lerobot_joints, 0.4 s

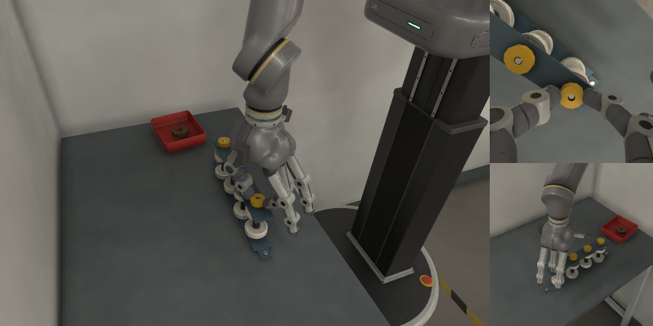R joints -9 50 14 113 -37 24 -84, 505 170 123, 0 0 -100, -57 82 0, 22, tips 0 -24 175, 30 95 176, 0 22 178, -30 94 176. Torso joints 950. Base. Camera 725 641 629, -29 -72 -63, -94 35 2
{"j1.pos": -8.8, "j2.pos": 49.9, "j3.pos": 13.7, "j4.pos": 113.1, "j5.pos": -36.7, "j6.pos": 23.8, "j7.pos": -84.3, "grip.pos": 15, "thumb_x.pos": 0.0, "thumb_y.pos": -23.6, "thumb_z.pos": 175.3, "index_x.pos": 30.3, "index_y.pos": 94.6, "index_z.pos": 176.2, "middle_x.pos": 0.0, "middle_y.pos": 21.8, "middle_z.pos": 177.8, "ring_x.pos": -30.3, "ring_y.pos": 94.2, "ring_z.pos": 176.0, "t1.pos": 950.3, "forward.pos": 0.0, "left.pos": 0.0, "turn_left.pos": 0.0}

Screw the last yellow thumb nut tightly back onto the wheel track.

{"j1.pos": -16.0, "j2.pos": 49.1, "j3.pos": 5.5, "j4.pos": 113.2, "j5.pos": -18.2, "j6.pos": 21.0, "j7.pos": -50.1, "grip.pos": 5, "thumb_x.pos": 0.0, "thumb_y.pos": -12.6, "thumb_z.pos": 171.6, "index_x.pos": 30.3, "index_y.pos": 94.6, "index_z.pos": 176.1, "middle_x.pos": 0.0, "middle_y.pos": 5.5, "middle_z.pos": 172.3, "ring_x.pos": -30.3, "ring_y.pos": 94.3, "ring_z.pos": 175.9, "t1.pos": 950.2, "forward.pos": -0.1, "left.pos": 0.0, "turn_left.pos": 0.0}
